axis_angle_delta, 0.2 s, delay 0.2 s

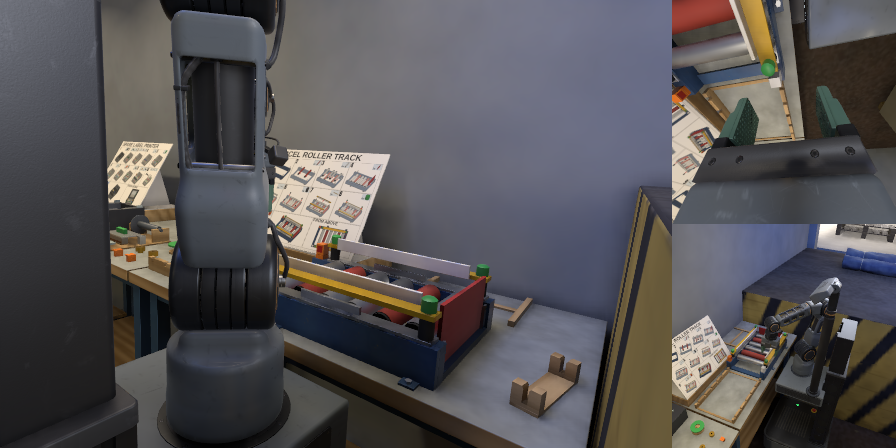R 235 180 204, 2 1 -100, -100 0 -2, 72. Base. Camera -223 -362 299, 79 59 -17, 60 -80 6

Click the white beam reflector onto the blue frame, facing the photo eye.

position: -1.0 -0.9 1.5; rotation: -0.72 0.69 0.03 0.3; gripper: 9.4
base: 0.0 0.0 0.0
